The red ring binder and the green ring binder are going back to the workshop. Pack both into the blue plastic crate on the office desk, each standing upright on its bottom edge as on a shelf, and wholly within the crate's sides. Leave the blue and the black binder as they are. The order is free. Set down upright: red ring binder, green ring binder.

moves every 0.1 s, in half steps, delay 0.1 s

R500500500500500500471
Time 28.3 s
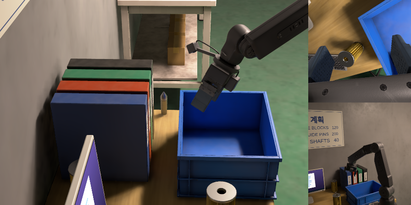C532 R530676531455589494538526589094

R497500501498504499500
R496498505496508500500
R490498509491516501500
R487496512487524499500
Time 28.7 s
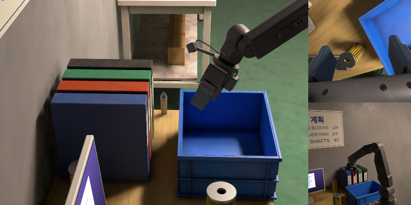C532 R529676532455589493542528587082

R484496515484530498500
R481496516483532500500
R481496516483534500500
R481494516483534500500
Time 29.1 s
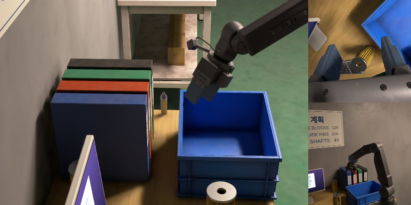C532 R525675535454588493559537572065

R480496518483534500500
R480496518482532502500
R481496516482532502500
R481496516483532500500
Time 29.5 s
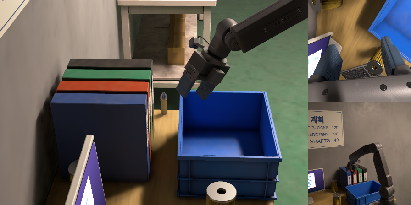C532 R521675539452587493574545549065

R481498516481534499500
R480498518481534499500
R480496518483532500500
R481498516483532500500
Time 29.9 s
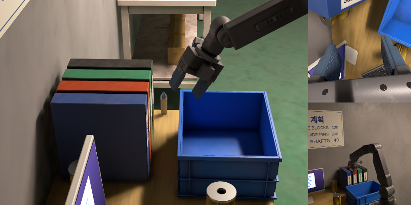C532 R517674542450587494584550523065

R481500516483534500500
R480500518483534500500
R480498518483532500500
R480500518483532500500
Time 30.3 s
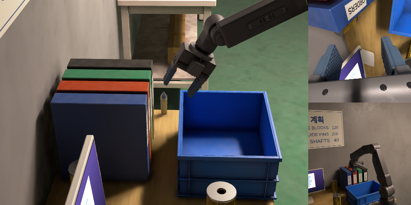C532 R513674546449586495586551495065

R481498516483532500500
R481500516483534500500
R480500518482534502500
R480500518482532502500
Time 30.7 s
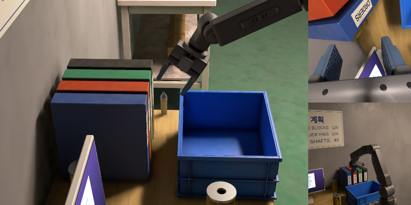C532 R509674549448585496582548468065

R480500518483532500500
R481502516481534499500
R481502516481534499500
R483502517483532500500
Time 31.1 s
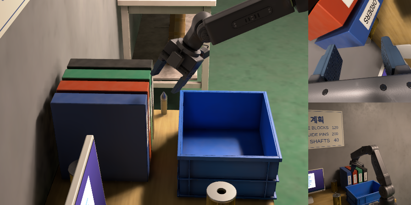C532 R504674553447585498570542443065

R480502518483532500500
R480502518483532500500
R480504518483534500500
R482502519483534500500
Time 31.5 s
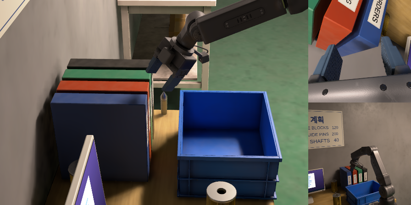C532 R500674557447585500554533423065

R483504517483532500500
R481502516483532500500
R481506516483532500500
R480504518482534502500
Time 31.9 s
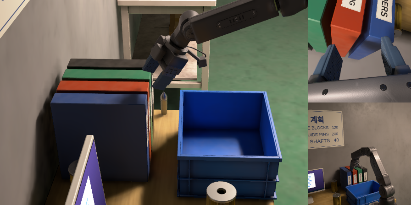C532 R496675561448585502533522408065

R482504519482534502500
R483504517481532499500
R482506514483530500500
R484506515485530501500
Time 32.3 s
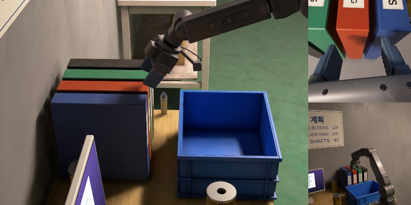C532 R492676564448585503509509401065

R486504514487524499500
R490502509490518498500
R494502504494510500500
hold
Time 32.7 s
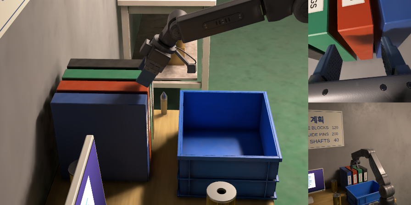C532 R490677567449586504493500400065

hold
R500498500500500500494
R491498501
R480500503496500500500
R464504503491500501500
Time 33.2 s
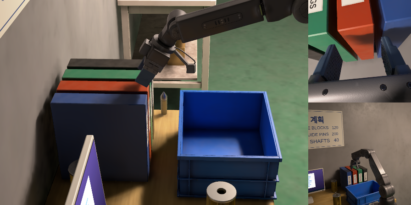C532 R489677567449586504492500400065

R453504506491500501500
R451506505491498501500
R453508506493498502500
R460514504496500500500
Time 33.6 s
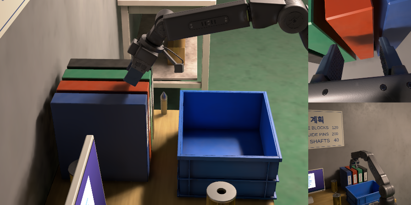C532 R480678568448586498493493401059

R470518501
R480520501
R487522499
R491520496
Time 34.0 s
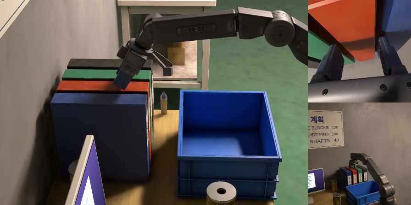C532 R473681569449586496493491401059

R492516493
R491514495
R493516497
R495514502
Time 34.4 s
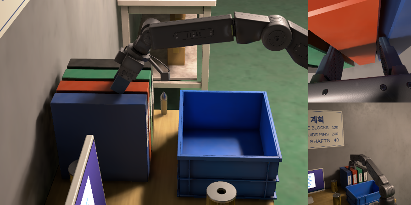C532 R472684568448586497492492401059

R497512507
R497510507
R494514504
R490520503504500501500
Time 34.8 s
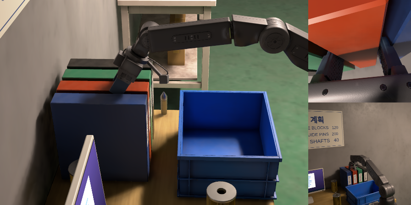C532 R471687569449586496493491401058

R489526502509500499500
R489528500511500500500
R489522500511500500500
R492516499
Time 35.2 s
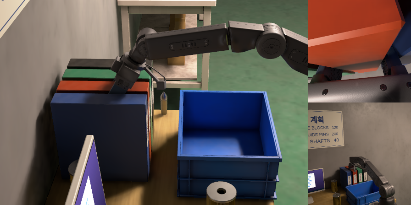C532 R469691569448586501493496400058

R496510500504500500500
hold
hold
hold
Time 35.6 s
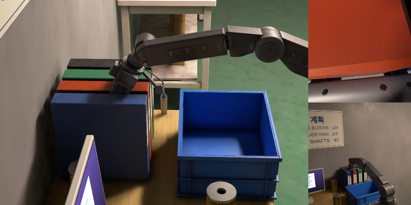C532 R468694569449586504493501400058

R498502499500500500460
R498502499500500500460
R500500500500500500460
hold
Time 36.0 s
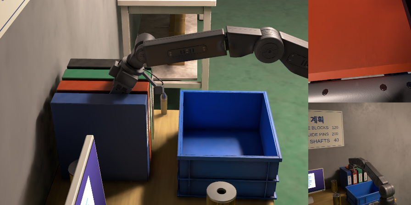C532 R467694569449586504493500400058

hold
R500498500500500500490
R500498500500500500490
R500498500500500500490
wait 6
R500484500
R501466498499500502500
R504438500
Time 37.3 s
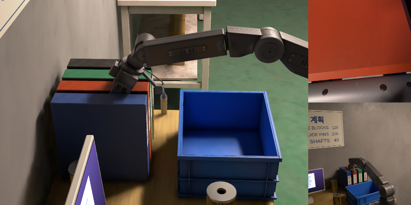C532 R468694569449586504493500400056

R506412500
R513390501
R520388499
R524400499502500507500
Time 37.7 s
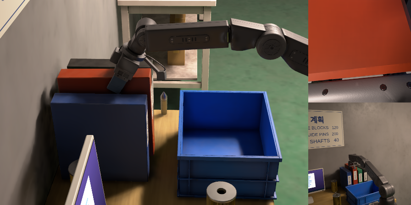C532 R470680569451587504492500400056

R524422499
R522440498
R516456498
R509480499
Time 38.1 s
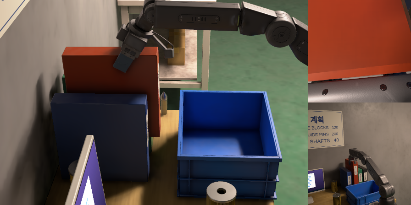C532 R475664568449586504492500400056

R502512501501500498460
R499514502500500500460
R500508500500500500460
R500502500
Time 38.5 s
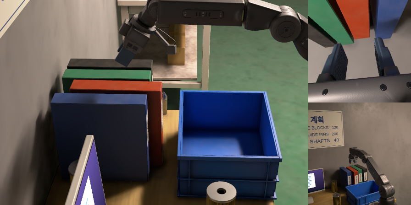C532 R476662568448585504493500400046

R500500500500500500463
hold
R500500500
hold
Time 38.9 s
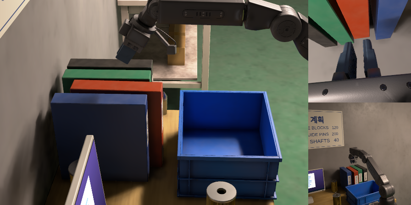C532 R476662568447585504493500400010

hold
R506512500498500499540
R515526501494502498540
R521534502494502498540
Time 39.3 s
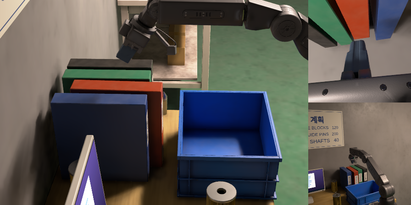C532 R476663568447585504493500400000

R522534500492502499540
R522536500492502499540
R522536500493502497540
R520534499494502498540
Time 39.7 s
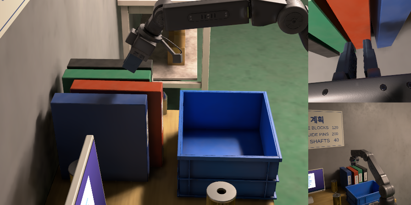C532 R481671568448586500491495401019

R516526502496502499536
R510514502
R504504500498500499500
hold
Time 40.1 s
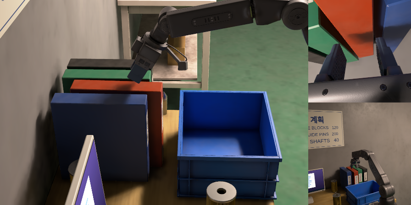C532 R484676568449586498490492401055

hold
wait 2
R498502499
hold
R498502499
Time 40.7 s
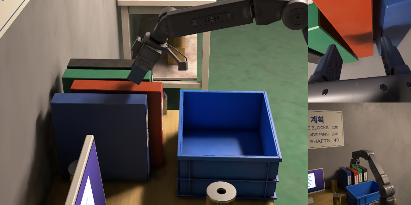C532 R484676568450586497490491401064

hold
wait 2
R499502502500500500495
R499506502
R499510502
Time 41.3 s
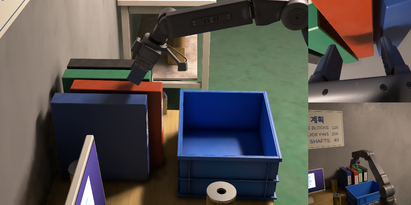C532 R484677568450586497490491401064

R502514501
R502514501
R500514500
R496518500
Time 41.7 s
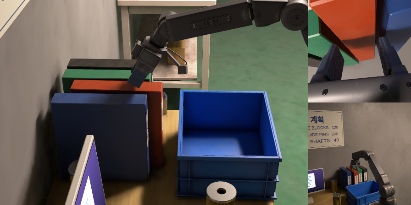C532 R484680569450586497490491401059

R492522499
R490520494
R488516491
R487514495
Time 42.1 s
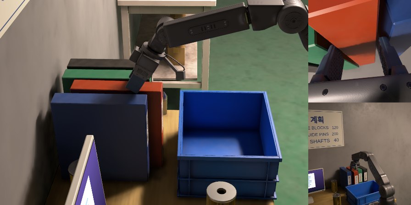C532 R482684568450586497490491401059

R488516498
R490514503
R495508507
R493510506
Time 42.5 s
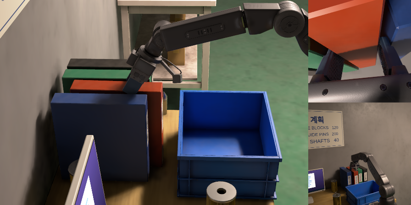C532 R480686568450586498490491401059

R490516505
R485522505504500500500
R481524505509500499500
R480526503511500500500
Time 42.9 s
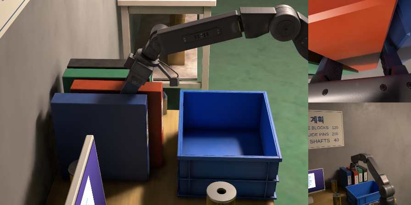C532 R478689569450587500490494401059

R481524504511500500500
R486518503
R491510501
R497504501502500501500
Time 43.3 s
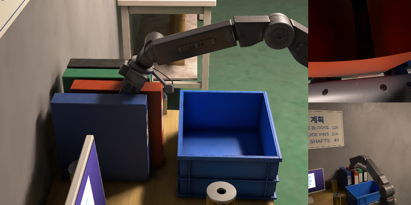C532 R474694569450587505490500401059

hold
hold
R500500500498500499460
R500500500498500499460
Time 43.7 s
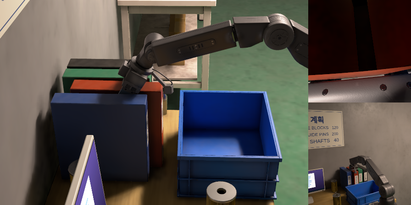C532 R474694569450587505490500401059

R499500502500500500460
hold
hold
hold
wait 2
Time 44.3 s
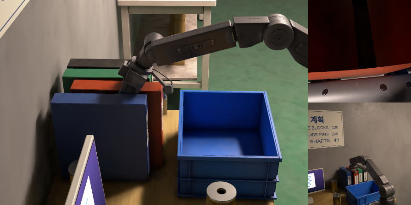C532 R474694569450587505490500401057

R500500500500500500490
R499500502500500500490
R499500502500500500490
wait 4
R499482502
R499458502
R500418500499500502500
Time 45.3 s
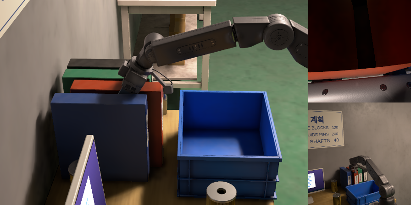C532 R474694569450587505490500401056

R500384500
R502366501501498509500
R507376498
R509406499
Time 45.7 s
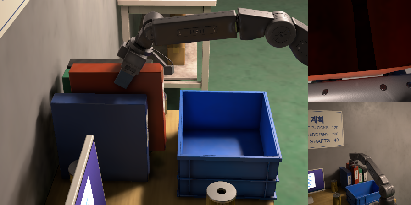C532 R475676569452588504490500400056

R507440498
R503466499502498505500
R500482500
R500490500
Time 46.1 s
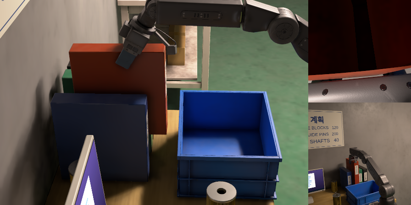C532 R477663569451587505491500400056

hold
hold
R500490500499500504500
hold
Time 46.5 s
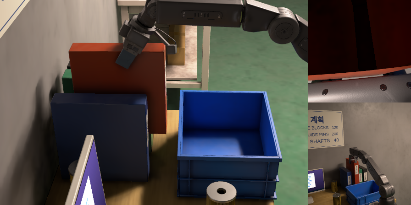C532 R477663569451587505492500400056

R504482500
R511466500501500503500
R526444499
R546424498
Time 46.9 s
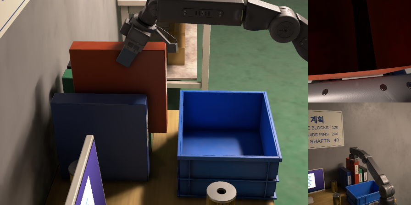C532 R478661569451587504492500400056

R568420496
R586428492
R599444487501504503500
R607456483501508503500
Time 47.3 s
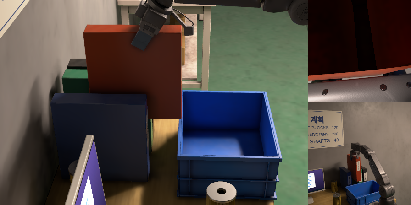C532 R490648568450587504492500400056

R610466480499510502500
R609474478499512504500
R610482471499516504500
R608490469499522502500
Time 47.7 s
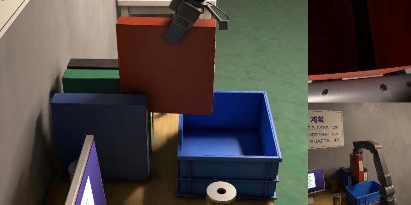C532 R513644564450586508484501401056

R601496470499528502500
R590500477499534502500
R577502484499536502500
R563504492499536502500
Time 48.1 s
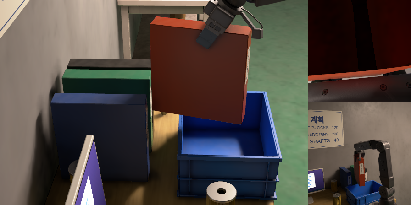C532 R534645558453586519464501407056

R550506498499536504500
R542508503499536502500
R536508505499536502500
R534510507501538503500
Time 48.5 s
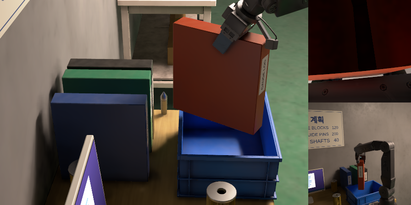C532 R546648557460587530440500420056

R530512505501538503500
R528514506500536500500
R525514507500536500500
R524516509502536501500
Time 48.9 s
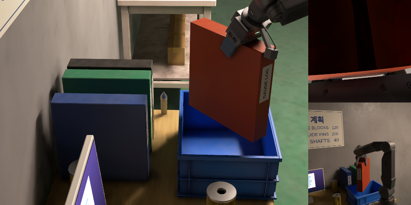C532 R552652559470587540420499440056

R522518509502536501500
R521522506502536501500
R521524506502536501500
R519526505502536501500
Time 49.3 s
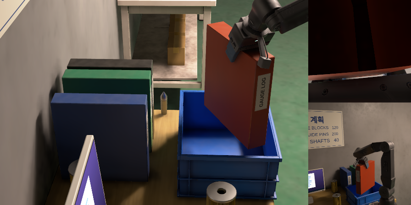C532 R557658561482587547406500465056

R519536505500538500500
R516546502500538500500
R515560501503532499500
R513578501503524499500
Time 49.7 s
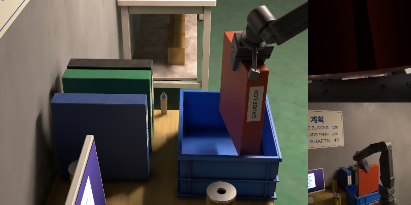C532 R561667562496587549400499493056

R508584501503516499500
R504574500501508498500
R501554496501504498500
R501536496
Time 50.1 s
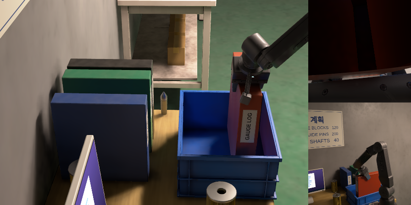C532 R563685563502587550400499506056

R501522498
R501514498
R501506498
hold
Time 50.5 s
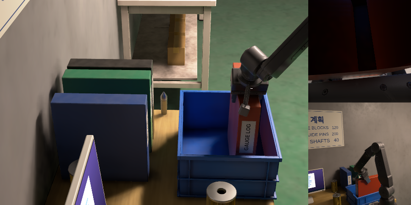C532 R563692562503587550400499507056

R502500501
hold
hold
R501492498501500503500
hold
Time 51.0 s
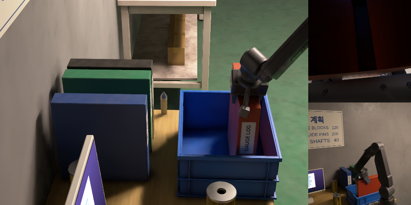C532 R563693562503586551400500506056

hold
hold
R497500501501500498520
hold
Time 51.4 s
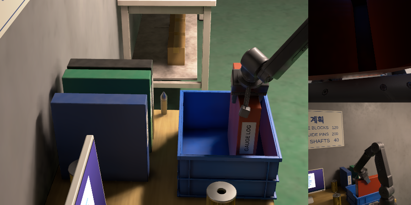C532 R563693562503586551400499507056

hold
hold
hold
hold
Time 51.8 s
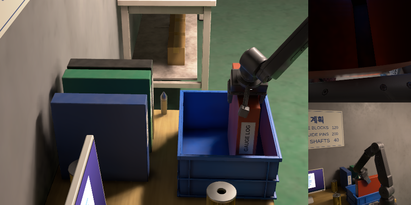C532 R562692562503586551400500507076

hold
R502492501498500499500
R502476501
R502450501
R502428501
